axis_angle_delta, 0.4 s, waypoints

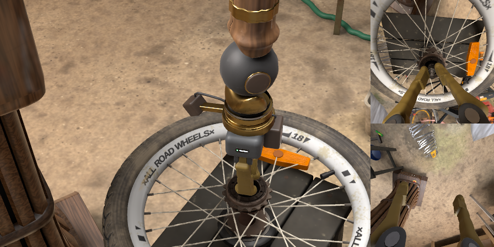R 475 -239 823, 0 0 -100, 0 -100 0, 100. L 325 374 636, 0 1 -100, -73 69 1, 14. Camera 826 40 1318, -66 32 -69, 48 87 -6

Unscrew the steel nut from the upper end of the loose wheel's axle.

right position: 0.0 0.0 0.0; rotation: 0.02 -1.00 -0.02 0.1
left position: -0.1 -0.1 -0.1; rotation: 0.00 0.01 1.00 56.7; gripper: 0.0
